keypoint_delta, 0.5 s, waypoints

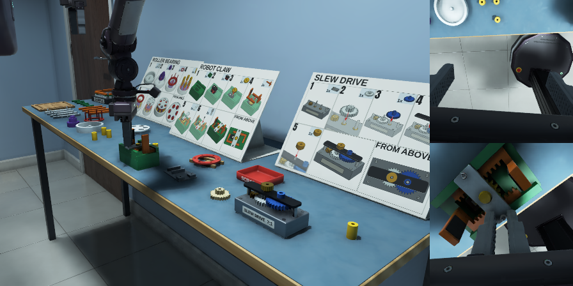R -252 301 1028, 0 100 0, 7 0 -100, 13. L -451 -8 1268, 0 100 0, 51 0 -86, 110. Base. Camera 375, 0 29 96, 100 0 0

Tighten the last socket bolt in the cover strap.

R500501499472499480528499520 L500500500 B500500500
